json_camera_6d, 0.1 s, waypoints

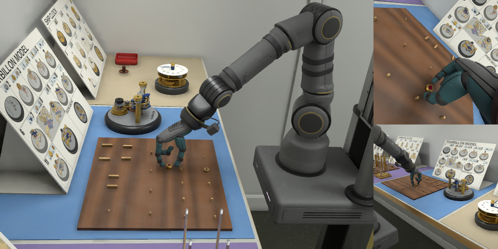R -45 96 1080, -5 92 40, -100 -3 -7, 14, tips 13 20 104, 13 56 105, 6 36 62. Base. Camera 1477, 6 -88 -47
{"arm": {"position": [-0.045, 0.096, 1.080], "rotation": [0.057, 0.401, -0.914, -0.997, -0.027, -0.074], "gripper": 0.014, "thumb": [0.013, 0.020, 0.104], "index": [0.013, 0.056, 0.105], "middle": [0.006, 0.036, 0.062]}, "base": [0.000, 0.000, 0.000]}

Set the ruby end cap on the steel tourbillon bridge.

{"arm": {"position": [-0.046, 0.101, 1.083], "rotation": [0.047, 0.398, -0.916, -0.997, -0.036, -0.066], "gripper": 0.005, "thumb": [0.013, 0.026, 0.104], "index": [0.013, 0.048, 0.106], "middle": [0.006, 0.036, 0.062]}, "base": [0.000, 0.000, 0.000]}
